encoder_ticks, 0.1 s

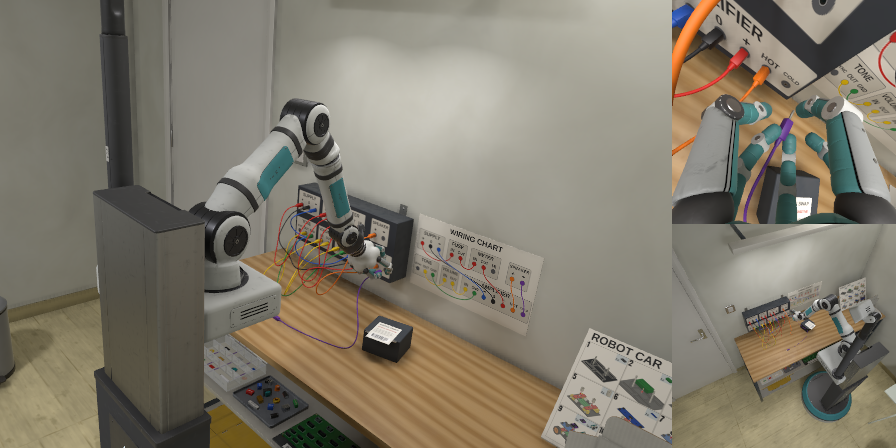R joints -10 46 107 17 -20 97, 736 92 950, 72 2 -69, -18 -96 -22, 42, tips 0 -36 146, 35 -12 147, 22 29 147, -1 14 147, -7 -9 145. Torso joints 786. Base. Camera -544 -927 1688, 68 65 -34, 71 -70 9
1936,2575,3262,2245,1823,3150,42,0,-36,146,35,-12,147,22,29,147,-1,14,147,-7,-9,145,786,0,0,2048

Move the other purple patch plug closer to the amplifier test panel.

1918,2617,3213,2287,1825,3124,27,0,-37,146,35,-12,146,22,29,146,-3,2,143,-3,1,142,786,0,0,2048
